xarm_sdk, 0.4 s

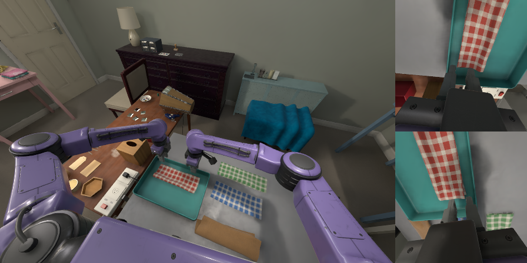R 418 104 106, -11 1 -99, 99 -13 -11, 21. L 440 282 106, -10 2 -99, -99 13 10, 22. Base. Camera 126 19 730, 64 15 -75, 23 -97 0
right.set_servo_cartesian([417.8, 103.9, 105.7, -173.7, 0.0, 82.6])
right.set_gripper_position(186)
left.set_servo_cartesian([440.3, 281.9, 106.0, 174.2, 0.2, -97.4])
left.set_gripper_position(201)
base.move(0.0, 0.0, 0.0)

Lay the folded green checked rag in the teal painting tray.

right.set_servo_cartesian([419.2, 96.4, 107.2, -174.3, 0.1, 82.5])
right.set_gripper_position(214)
left.set_servo_cartesian([442.2, 275.0, 107.5, 174.4, 0.3, -97.4])
base.move(0.1, 0.0, 0.0)
